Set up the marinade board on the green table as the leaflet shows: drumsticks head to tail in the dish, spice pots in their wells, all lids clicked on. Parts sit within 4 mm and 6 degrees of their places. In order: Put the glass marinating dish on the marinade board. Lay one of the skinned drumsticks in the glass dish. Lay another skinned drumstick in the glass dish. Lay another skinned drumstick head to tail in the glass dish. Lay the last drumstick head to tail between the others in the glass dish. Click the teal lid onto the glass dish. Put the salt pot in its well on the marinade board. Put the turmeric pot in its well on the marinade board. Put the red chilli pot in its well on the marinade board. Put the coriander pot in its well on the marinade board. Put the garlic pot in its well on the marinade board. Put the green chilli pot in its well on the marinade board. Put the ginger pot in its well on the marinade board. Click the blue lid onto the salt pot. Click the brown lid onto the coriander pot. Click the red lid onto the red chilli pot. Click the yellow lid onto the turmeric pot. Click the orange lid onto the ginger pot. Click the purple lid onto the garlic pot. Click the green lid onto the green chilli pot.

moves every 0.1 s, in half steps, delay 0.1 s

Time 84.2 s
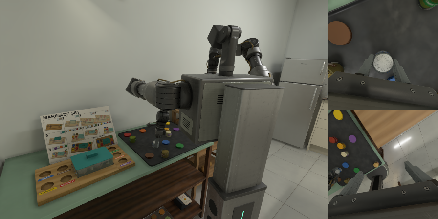C517 R596562579500600500595500531110e641484536 L489652517478598499494500600049e459548503

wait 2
L496476499
L488452497
L465428490
L439424479e441432461
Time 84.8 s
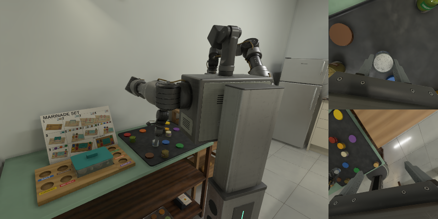C517 R596562579500600500595500531110e641484536 L488648517478598499494500600049e457545503

L412432471e421434442
L397450465e418448431
L390468460
L389476457
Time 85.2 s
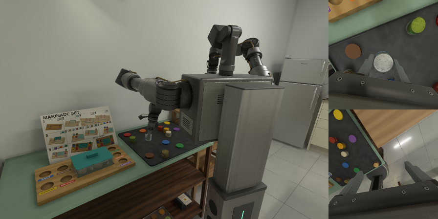C517 R596562579500600500595500531110e641484536 L474636512479598499494500600049e444533493

L390480451
L391482447
L394486444
L393488440e438492389
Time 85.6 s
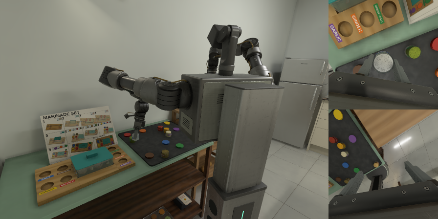C517 R596562579500600500595500531110e641484536 L453632503479598499494500600049e428530474

L395488438
L398486437
L398486437
L398488437
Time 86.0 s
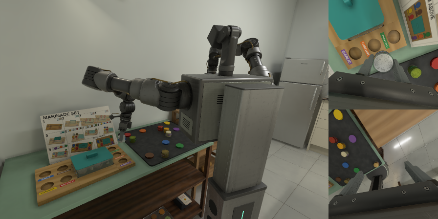C517 R596562579500600500595500531110e641484536 L433629491479598499494500600049e417529451

L396490434e477510388
L399490433e483522389
L401490433e489532390
L399490431e496530396
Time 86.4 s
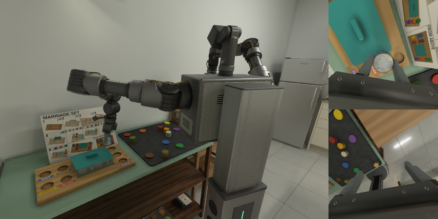C517 R596562579500600500595500531110e641484536 L413627479479598499495500600049e411532429

L399492431e501528408
L401490433
L399490433
L399490433
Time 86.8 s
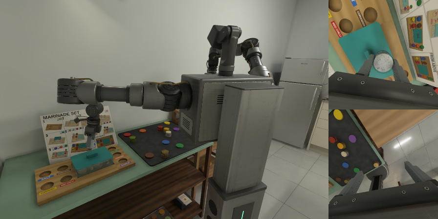C517 R596562579500600500595500531110e641484536 L394626465479598499494500600049e411538410

L399490433
L399490433
L399492433
L399498433
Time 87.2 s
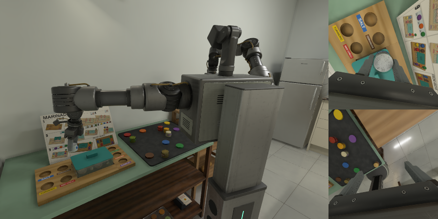C517 R596562579500600500595500531110e641484536 L375624452479598499494500600049e413542400

L400514435
L405532440
L421560450
L439580463
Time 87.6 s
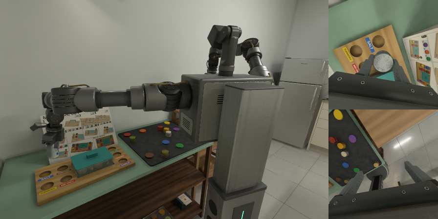C517 R596562579500600500595500531110e641484536 L356627439480598499494500600049e413542400

L464582479e495522546
L483568492e496526534
L498542501e500518516
Le501510506
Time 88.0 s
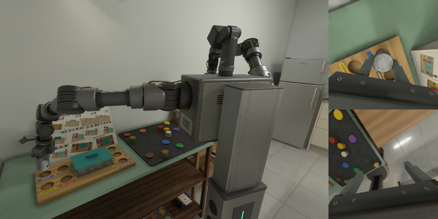C517 R596562579500600500595500531110e641484536 L348642433479598499494500600049e412545409

hold
L502498500
hold
L500506502
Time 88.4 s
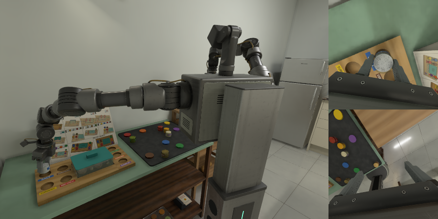C517 R596562579500600500595500531110e641484536 L348644434478598499494500600049e412547409

L500518502
L500526500
L500526498
L500522500
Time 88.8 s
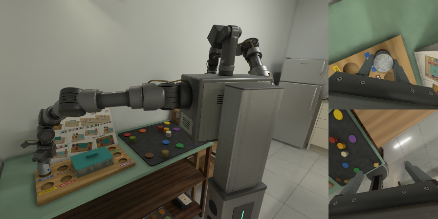C517 R596562579500600500595500531110e641484536 L348647434479598499494500600049e411548411

L500520500
L500516500
hold
hold
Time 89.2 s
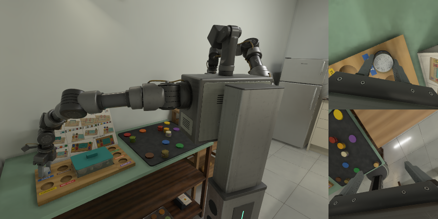C517 R596562579500600500595500531110e641484536 L348651434478598499494500600049e411550413

hold
L500504500500500500511
hold
hold
hold
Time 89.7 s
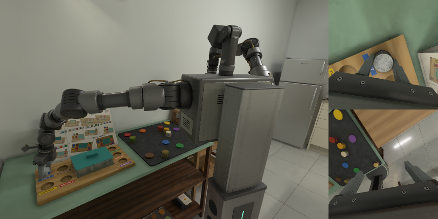C517 R596562579500600500595500531110e641484536 L348651434478598499494500600054e411550413

L500494500
L502468500
L504438501
L512414509500502500500
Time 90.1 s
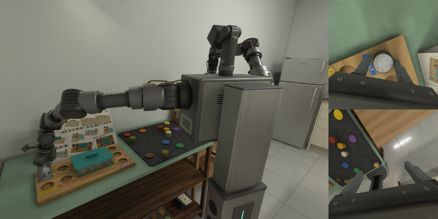C517 R596562579500600500595500531110e641484536 L348650434478598499494500600060e411549412

L527412523500506500500
L554438548500510500500
L578468568498514500506
L593492584498516500500
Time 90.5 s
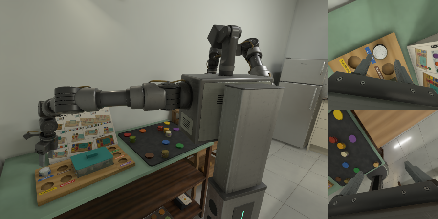C517 R596562579500600500595500531110e641484536 L352635438478598500497499600060e412544403

L597500585498516500500
L597504585500516498500
L597504585500518498500
L597506585500518498500e492494541
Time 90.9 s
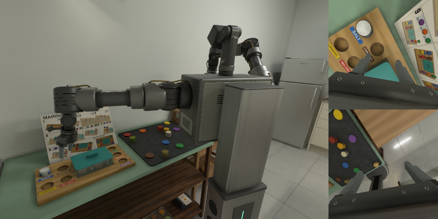C517 R596562579500600500595500531110e641484536 L370634454478597501508500600066e412543403

L597506587500518498500e491492553
L597504585500516498500e493492562
L597504585500516498500e494496568
L597504585500516500500e496496577
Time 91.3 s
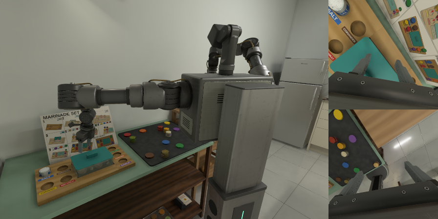C517 R596562579500600500595500531110e641484537 L388635470478598504519500598066e411542413

L597504583500516500500e500494586
L597504583500518500500
L596504582500516498500
L595506584500516498500
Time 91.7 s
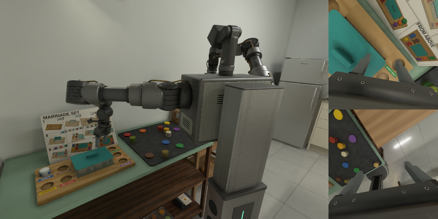C517 R596562579500600500595500531110e641484536 L407636486479597506530500595066e411541429

L595504584500516498500
L596504582500518500500
L596504582500518500500e532498606
L596506582500516500500e542498609
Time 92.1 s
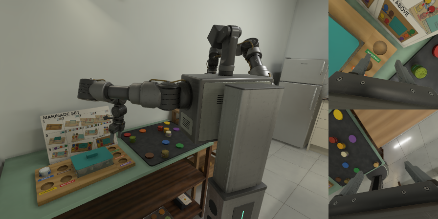C517 R596562579500600500595500531110e641484536 L425637502480598509540500592066e415542448

L595504584500516500500
L597504585500516500500
L597504585500516500500
L597504583500518500500
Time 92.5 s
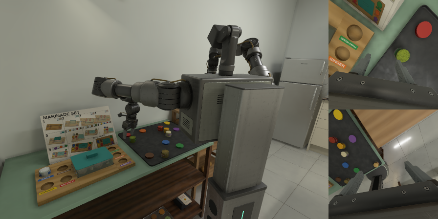C517 R596562579500600500595500531110e641484536 L443638518481598511550500587066e424542469

L596504582500518498500
L596504582500516498500e573500583
L596504582502516500500
L596502582502516500500
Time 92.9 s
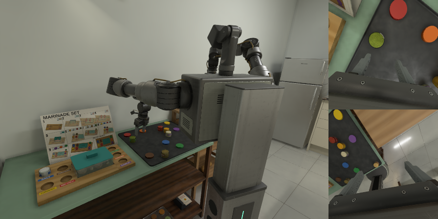C517 R596562579500600500595500531110e641484536 L461639535483598512559500581066e437544486

L597504583500518500500
L595504584500516500500
L596504582502516500500
L597504583502516500500
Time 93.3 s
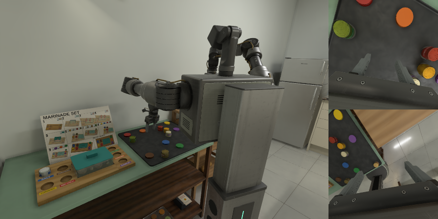C517 R596562579500600500595500531110e641484536 L479639551484598514568501574066e454545501

L597504583502518500500
L597504585500518500500
L592502581500516500500
L578502568502514500500
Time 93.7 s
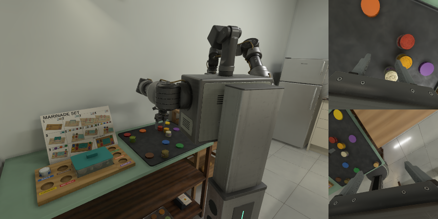C517 R596562579500600500595500531110e641484536 L498640567486598516575500566066e476548511

L560502551502510500500
L532502528
L511500513
hold
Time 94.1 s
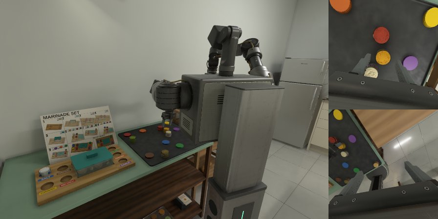C517 R596562579500600500595500531110e641484536 L510641577487598517580500560066e495551515

hold
hold
hold
L499518498500502500500
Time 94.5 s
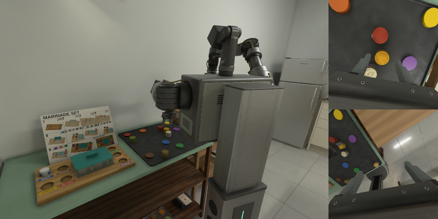C517 R596562579500600500595500531110e641484536 L510641578487598517580500560066e495551515

L497536497
L497548495
L499544498
L500538500
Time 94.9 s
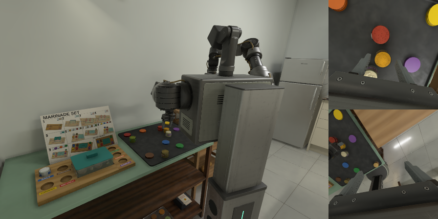C517 R596562579500600500595500531110e641484536 L510646577487598517580500559066e496554514

L500530500
L500516500
hold
hold
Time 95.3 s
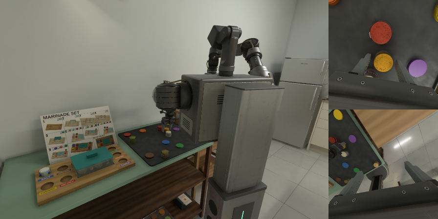C517 R596562579500600500595500531110e641484536 L510652577487598517580500559066e498559514

L500500500500500500471
hold
hold
hold
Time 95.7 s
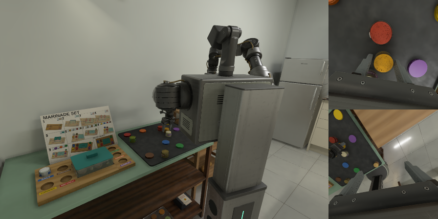C517 R596562579500600500595500531110e641484536 L510652577487598517580500559051e498559514

hold
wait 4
L500476498
L499448498
L490418491e451432501
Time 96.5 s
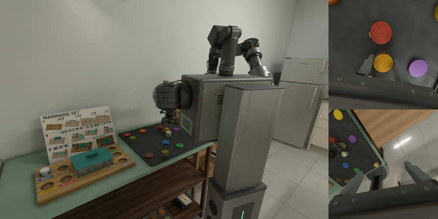C517 R596562579500600500595500531110e641484536 L510652577487598517580500559049e498558514

L476408478e433424498
L451422453e398432486
Re499502498 L429446434e375450472
L413470418e367466462
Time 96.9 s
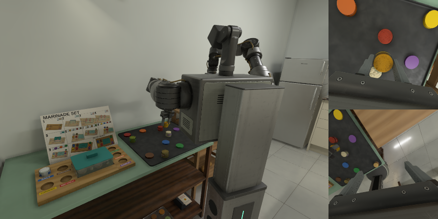C517 R596562579500600500595500531110e641484536 L506636574487597518580500559049e485545514

L409478415e374472451
L410484413e380480445
L411488415e389482439
L411486415
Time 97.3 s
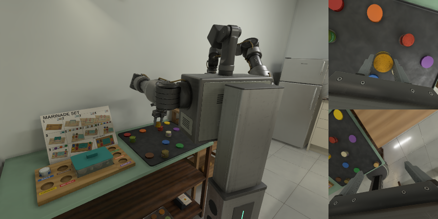C517 R596562579500600500595500531110e641484536 L489631558487598518580500559049e461540505

L410488413
L409486415
L411488415
L411488415
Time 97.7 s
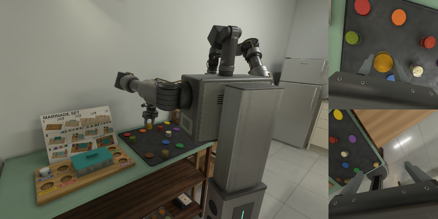C517 R596562579500600500595500531110e641484536 L473629542487598518580500559049e442537491

L414486414
L414488414e427490400
L416490414e434488396
L414492412e438496389
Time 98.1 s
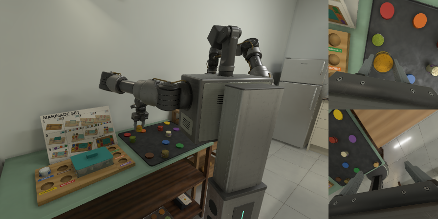C517 R596562579500600500595500531110e641484536 L456626525487598518580500559049e427536473

L416492412e444498382
L416490412e451498377
L417494410
L419492409
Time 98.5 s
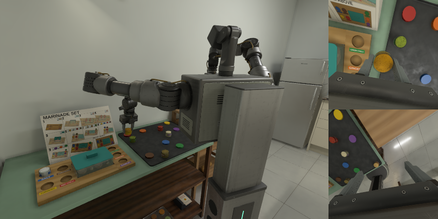C517 R596562579500600500595500531110e641485536 L440625509487598518580500559049e416535451

L419494407
L421494407
L421496409
L421496409
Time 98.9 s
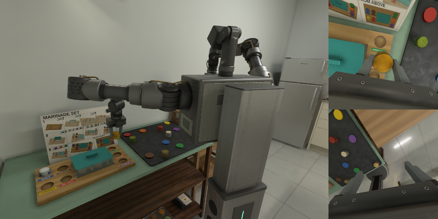C517 R596562579500600500595500531110e641484536 L424624491487598517581500559049e411537426

L421498407
L424498404
L424500404
L424498404
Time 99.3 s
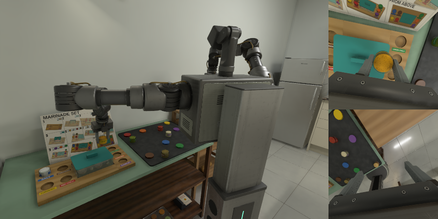C517 R596562579500600500595500531110e641484536 L409623473487598517580500559049e412542403

L426500404
L428500405
L428502405
L426502404e527494441
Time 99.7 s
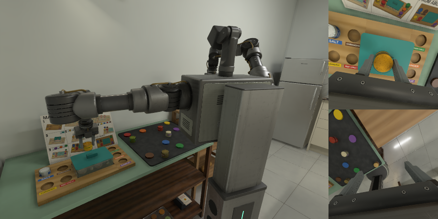C517 R596562579500600500595500531110e641484536 L395624454487598517580500559049e418546385

L426502404
L426502404
L427508402
L426518404
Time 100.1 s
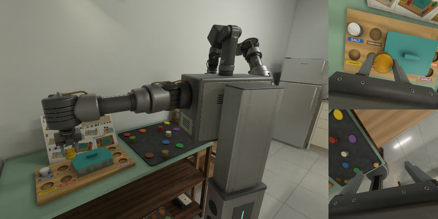C517 R596562579500600500595500531110e641484536 L381624436487598517581500559049e423545375

L431534410e504504491
L440560422e497510503
L453578439e495514513
L472580462
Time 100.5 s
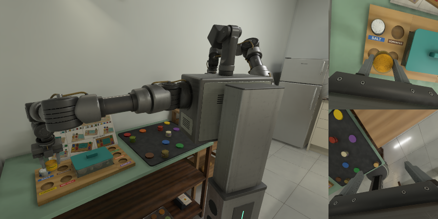C517 R596562579500600500595500531110e641484536 L368631419488598518580500559049e424545373

L488566483
L499540498
hold
hold
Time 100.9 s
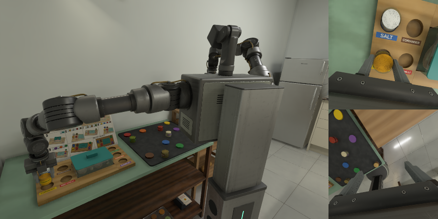C517 R596562579500600500595500531110e641484536 L364644413487598517580500559049e422547376

hold
hold
L500512502500500498500
L499522504
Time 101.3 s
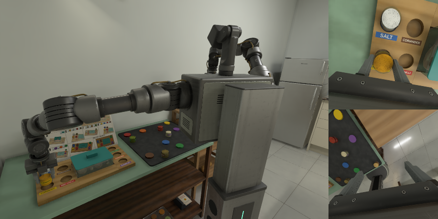C517 R596562579500600500595500531110e641484536 L364644414487598517580500560049e422547376

L500526502
L500524500
L500520500
L500518500
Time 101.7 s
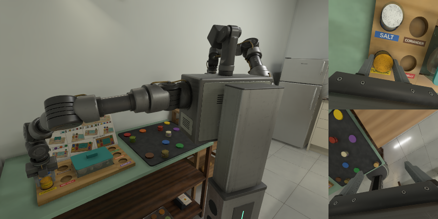C517 R596562579500600500595500531110e641484536 L364649414488598517580499559049e421548379

hold
hold
hold
hold
L500502500502500500511
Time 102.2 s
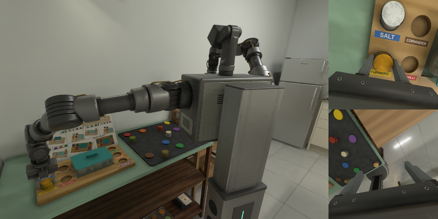C517 R596562579500600500595500531110e641484536 L364651414488598517580500560049e420548380

hold
hold
L500500500
L500484500
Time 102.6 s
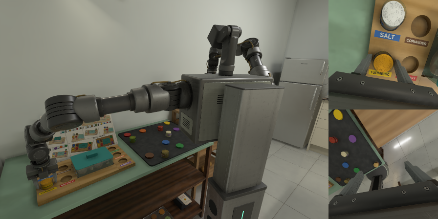C517 R596562579500600500595500531110e641484536 L364651414487598518580499560060e420548380

L502456500
L503424503
L506400508
L518404529
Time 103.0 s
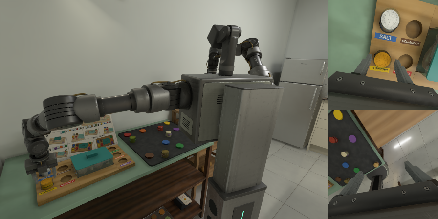C517 R596562579500600500595500531110e641484536 L364644414487597518580499560060e422547376

L534430564500502500500e506494491
L550460594502504500506e497504505
L557484608
L560496609504502501500
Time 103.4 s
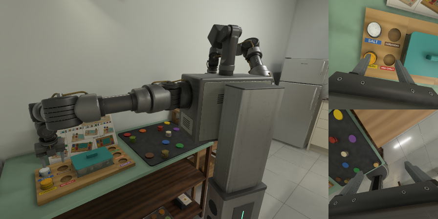C517 R596562579500600500595500531110e641484536 L371629427487597519581500559066e423545374

L562502609503504503500
L564506604503504503500
L568506603504504501500
L570506603504502501500
